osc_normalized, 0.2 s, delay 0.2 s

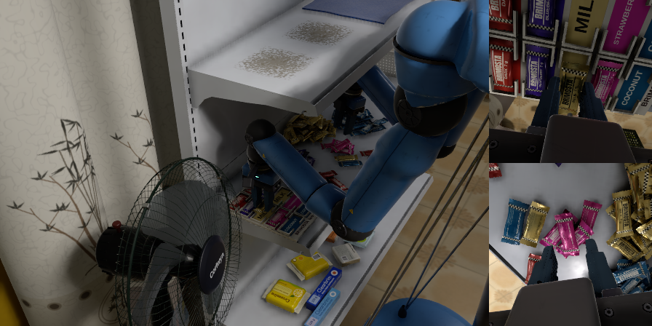R 473 -317 799, 12 3 -99, 93 -35 11, 36. L 506 90 758, 0 -1 -100, -100 -1 0, 26. Base. Camera -126 999 1669, 49 -65 -57, -82 -57 -5

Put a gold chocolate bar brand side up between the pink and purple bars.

[0.002, -0.003, -0.001, -0.003, 0.005, 0.004, 0.23, -0.002, -0.001, -0.001, 0.002, 0.006, -0.002, 0.65, 0.000, 0.000, 0.000]
